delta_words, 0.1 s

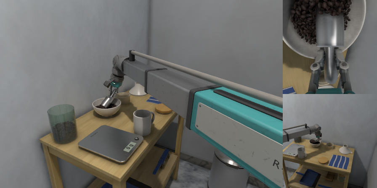R -154 361 894, -30 95 12, -89 -32 32, 17. Camera 458, 0 37 93, 100 -1 0

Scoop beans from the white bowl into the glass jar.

R right 2 up 3 away 2 tipnear 6 tipleft 3 close 17
